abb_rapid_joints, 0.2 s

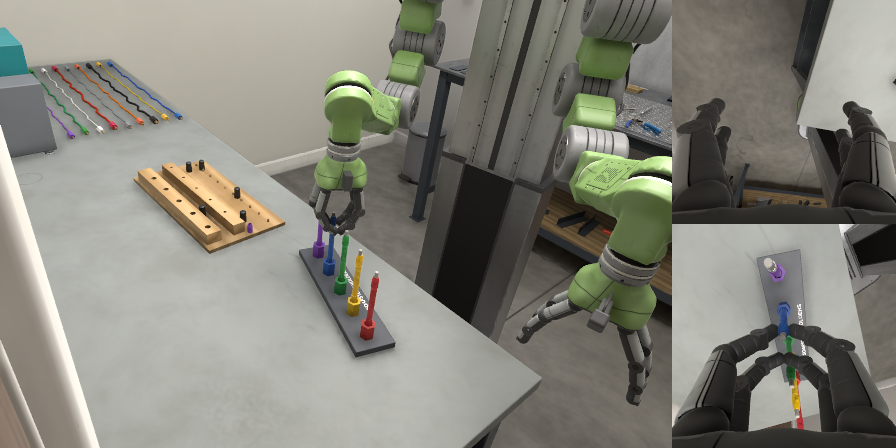R joints -16 -26 61 79 117 151 -11, 415 -100 150, 0 0 -100, -82 58 0, 8, tips 18 -12 147, 18 12 146, -18 6 144, -18 -7 144. L joints 26 -16 72 55 122 145 -174, 452 377 178, 0 0 -100, 0 -100 0, 126, tips 18 74 147, 18 -74 147, -18 -74 147, -18 74 147. Torso joints 841. Base. Camera 1054 394 670, -67 -51 -54, -65 76 8
T_ROB_R: MoveAbsJ [-16.4,-25.7,60.8,79.2,116.8,151.4,-11.4], vmax, fine, tool0;
T_ROB_R: g_MoveTo 7.8;
T_ROB_R: Set_thumb [18.3,-12.1,146.6];
T_ROB_R: Set_index [18.4,11.7,146.4];
T_ROB_R: Set_middle [-18.4,5.8,144.0];
T_ROB_R: Set_ring [-18.4,-6.6,144.1];
T_ROB_L: MoveAbsJ [25.7,-16.0,72.2,55.2,122.0,145.2,-173.6], vmax, fine, tool0;
T_ROB_L: g_MoveTo 126.1;
T_ROB_L: Set_thumb [18.4,74.0,146.6];
T_ROB_L: Set_index [18.4,-74.1,146.5];
T_ROB_L: Set_middle [-18.4,-74.1,146.5];
T_ROB_L: Set_ring [-18.4,74.1,146.5];
Set_torso [841.0];
Set_base [0.0,0.0,0.0];

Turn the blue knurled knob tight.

T_ROB_R: MoveAbsJ [-15.1,-24.5,60.3,78.4,116.4,151.8,16.4], vmax, fine, tool0;
T_ROB_R: g_MoveTo 0.0;
T_ROB_R: Set_thumb [18.3,-4.6,143.6];
T_ROB_R: Set_index [19.4,0.6,142.3];
T_ROB_R: Set_middle [-18.4,0.8,141.8];
T_ROB_R: Set_ring [-18.4,-2.0,142.0];
T_ROB_L: MoveAbsJ [25.7,-16.0,72.4,55.1,122.0,145.3,-173.7], vmax, fine, tool0;
Set_base [-0.2,-0.1,0.0];
